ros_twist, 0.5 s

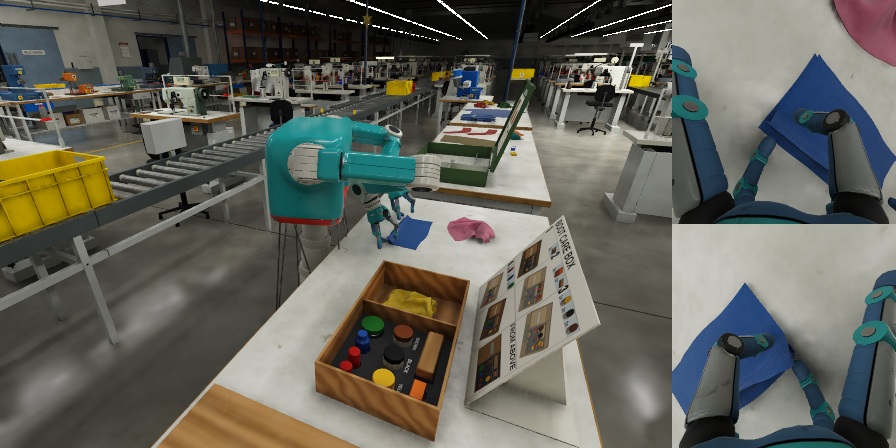R 289 -79 26, 47 -16 -87, -82 29 -50, 30, tips 0 -22 123, 95 0 110, 0 21 123, -96 0 108. L 367 143 35, 48 -16 -86, 81 -29 50, 30, tips 0 22 124, 96 0 109, 0 -22 123, -96 0 109. Base. Camera 220 -1206 616, -10 90 -43, 99 11 -1

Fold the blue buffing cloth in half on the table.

right_twist: {linear: {x: 0.000, y: 0.000, z: 0.000}, angular: {x: 0.00, y: 0.00, z: 0.00}}
right_gripper: {position: 0.052}
right_thumb: {thumb_x: 0.000, thumb_y: -0.022, thumb_z: 0.000}
right_index: {index_x: 0.000, index_y: 0.000, index_z: 0.000}
right_middle: {middle_x: 0.000, middle_y: 0.020, middle_z: 0.000}
right_ring: {ring_x: 0.000, ring_y: 0.000, ring_z: 0.000}
left_twist: {linear: {x: -0.001, y: 0.002, z: 0.006}, angular: {x: 0.00, y: 0.00, z: 0.00}}
left_gripper: {position: 0.040}
left_thumb: {thumb_x: 0.000, thumb_y: 0.009, thumb_z: 0.001}
left_index: {index_x: 0.000, index_y: 0.000, index_z: 0.000}
left_middle: {middle_x: 0.000, middle_y: -0.008, middle_z: 0.000}
left_ring: {ring_x: 0.000, ring_y: 0.000, ring_z: 0.000}
cmd_vel: {linear: {x: 0.000, y: 0.000}, angular: {z: 0.000}}
